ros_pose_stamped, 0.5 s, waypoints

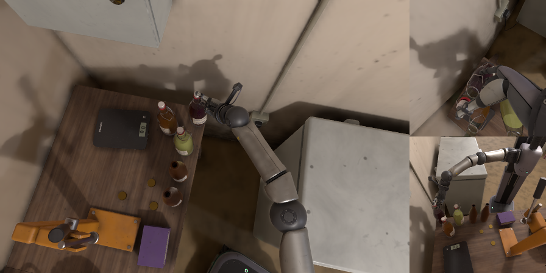R 618 -604 208, 97 -9 -22, -23 -20 -95, 65, tips 14 -12 103, 17 96 101, 5 36 62, -9 34 55. Camera 416 -283 1037, 15 -24 -96, -85 -52 0
pose: {position: {x: 0.6183, y: -0.6044, z: 0.2076}, orientation: {x: -0.585, y: 0.517, z: -0.506, w: 0.366}}
gripper: {position: 0.0651}
thumb: {thumb_x: 0.0137, thumb_y: -0.0117, thumb_z: 0.1028}
index: {index_x: 0.0170, index_y: 0.0957, index_z: 0.1013}
middle: {middle_x: 0.0051, middle_y: 0.0362, middle_z: 0.0625}
ring: {ring_x: -0.0085, ring_y: 0.0337, ring_z: 0.0551}

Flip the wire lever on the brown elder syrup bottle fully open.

pose: {position: {x: 0.6188, y: -0.6054, z: 0.2038}, orientation: {x: -0.587, y: 0.518, z: -0.503, w: 0.364}}
gripper: {position: 0.0461}
thumb: {thumb_x: 0.0129, thumb_y: -0.0014, thumb_z: 0.1060}
index: {index_x: 0.0133, index_y: 0.0730, index_z: 0.1067}
middle: {middle_x: 0.0051, middle_y: 0.0362, middle_z: 0.0615}
ring: {ring_x: -0.0085, ring_y: 0.0337, ring_z: 0.0560}
